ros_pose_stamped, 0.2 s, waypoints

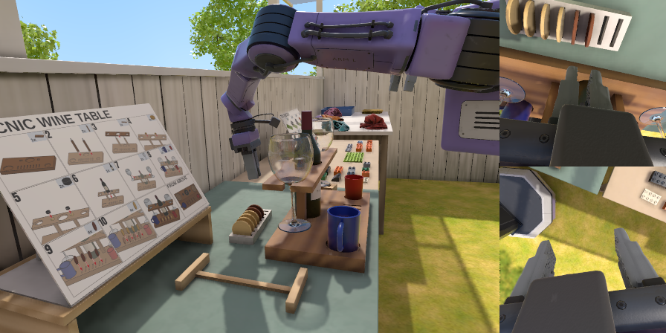R 430 -297 1125, 10 18 -98, 87 -50 -1, 70. L 583 230 913, -15 -9 -98, 53 -85 0, 14. Base. Camera -105 809 1153, 75 -62 -24, -64 -76 -5
right_pose: {position: {x: 0.4302, y: -0.2969, z: 1.1247}, orientation: {x: -0.862, y: -0.496, z: -0.090, w: 0.055}}
right_gripper: {position: 0.0701}
left_pose: {position: {x: 0.5832, y: 0.2298, z: 0.9129}, orientation: {x: 0.958, y: 0.275, z: -0.084, w: 0.024}}
left_gripper: {position: 0.0139}
base: {forward: 0.0000, left: 0.0000, turn_left: 0.000}

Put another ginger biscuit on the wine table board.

right_pose: {position: {x: 0.4298, y: -0.2965, z: 1.1248}, orientation: {x: -0.862, y: -0.497, z: -0.090, w: 0.056}}
left_pose: {position: {x: 0.5932, y: 0.2296, z: 0.8700}, orientation: {x: 0.957, y: 0.279, z: -0.082, w: 0.024}}
